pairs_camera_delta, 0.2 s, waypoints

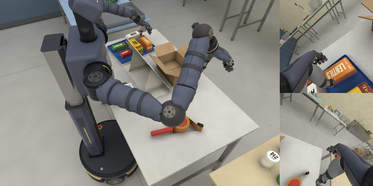R 333 -112 865, 3 67 75, 98 -15 10, 96, tips 15 -12 123, 21 106 124, 4 106 125, -13 107 122, -28 104 102. L 49 -504 1650, 3 67 74, -87 38 -31, 68, tips 15 -6 125, 21 -88 126, 4 -89 125, -12 -89 122, -27 -89 109. Base. Camera 1024, -3 -67 -75

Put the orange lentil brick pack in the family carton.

R: position x=+0 y=+0 z=+0 | L: position x=+0 y=+23 z=+25 rotation rx=+0.0 ry=+0.3 rz=+0.4 grip=-3 thumb thumb_x=+0 thumb_y=+0 thumb_z=+0 middle middle_x=+0 middle_y=+1 middle_z=+0 ring ring_x=+0 ring_y=-1 ring_z=+0 little little_x=+0 little_y=-3 little_z=-1 | base forward=+0 left=+0 turn_left=+0.0
